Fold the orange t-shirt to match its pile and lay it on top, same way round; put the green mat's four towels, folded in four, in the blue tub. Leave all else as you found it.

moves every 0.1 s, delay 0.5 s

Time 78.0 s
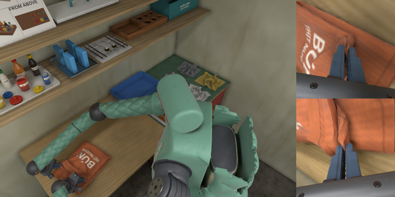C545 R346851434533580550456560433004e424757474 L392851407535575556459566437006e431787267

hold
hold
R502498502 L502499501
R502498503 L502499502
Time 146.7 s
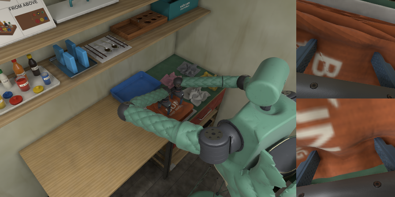C545 R562848587500600500429500571093e684769558 L532848557499600500430500571093e469741460

R504501495500500500492 L503501495500500500493
R504502495 L504502495
R504502496500500499493 L503502496500500500492
R504502495 L503501495
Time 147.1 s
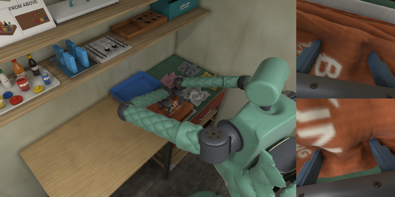C545 R563848586500600500429500571072e685769558 L533848556499600500430500571072e469741460

R503502495500500500492 L503502495500500500493
R504502495 L504502495
R504502495500500500492 L503501495500500500492
R504503495 L504502495
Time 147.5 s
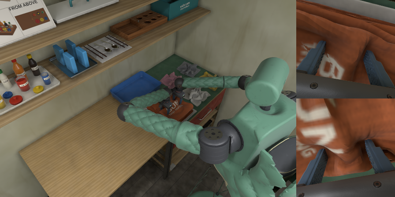C545 R564848585500600500429500571064e686769558 L534848555499600500430500571065e469741459

R504502496500500499493 L503502495500500500493
R504502495 L503502495
R504503495500500500492 L503502495500500500492
R504503495 L504502495
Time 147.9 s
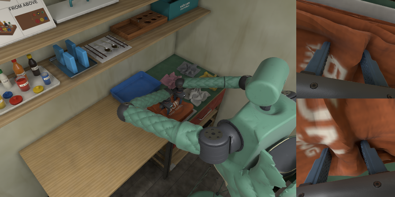C545 R565848584500600500429500571050e688769558 L535848554499600500430499571051e468742459

R504502495 L503502495
R504502495 L504502495
R504502495 L503502495
hold
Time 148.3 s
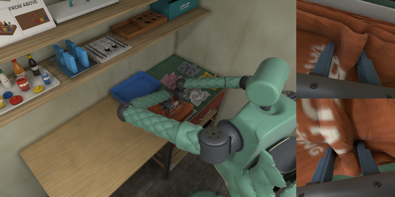C545 R566848582500600500429500571031e689770557 L536848553499600500430499571031e468742459

hold
hold
hold
hold
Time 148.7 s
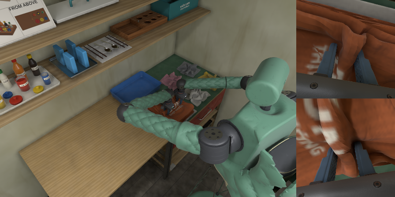C545 R568848581499600500429499571030e691770557 L537848552499600501430499571030e468742458

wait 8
L501501498
R501498498 L501497498
R501492498500500499504 L501491497499500500504
R501482499 L500482498
R500474499500500499508 L500474499500499499508
R499471500 L499472499
R497474504500500500509 L495475501500500499508
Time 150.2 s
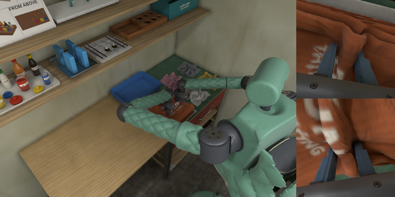C545 R568848581500600500429499571030e691770557 L538848551499600500430499571030e468742458

R486479519 L480479511e499490503
R475484534500500499510 L465483521500500500510e501489506
R469489542 L456490528
R470495541500500500510 L456497529500500500510
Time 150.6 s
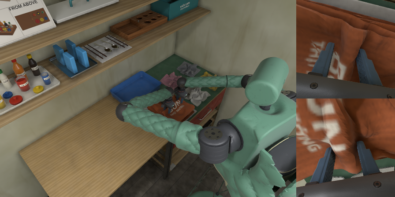C545 R568840581501600500429500571038e692766559 L538840551500600500429500570039e466738457

R472500538 L458501529
R476502532501500501503 L463502527501500500503
R484503522e463497498 L473503519e511507514
R490502513 L483502511
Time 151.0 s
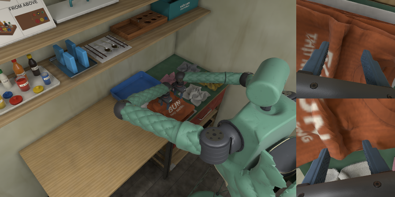C545 R561832591501600500429501571057e681763562 L528832558500600500429501571057e464733457

R496500506501500500500 L494500505
L499500500500500501500
hold
hold
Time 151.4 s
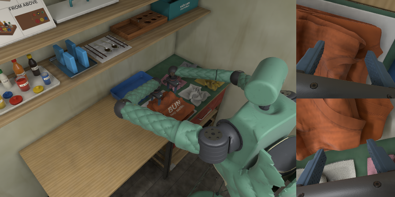C545 R551833606501600499429501571070e670762562 L512833569501600499429501571070e466734459

hold
hold
R501499499
R501499499 L501499500
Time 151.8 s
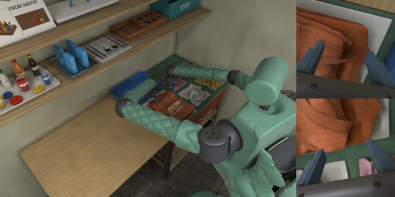C545 R548834610501600500429501570070e665760562 L508834573500600499429501571070e467734460

hold
L501498499
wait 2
R503498496 L503498496
R506496493 L507496493
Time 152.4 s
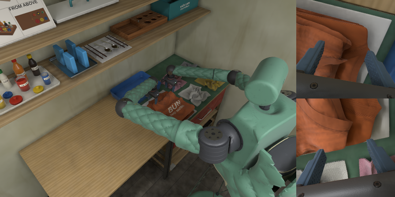C545 R548834610501600500429501570070e665760562 L508834573500600499429501571070e467734461

R511494488 L513494488
R516492482 L519492483
R522491477 L526492477
R526491472500500501496 L531491472500500500497e498499498
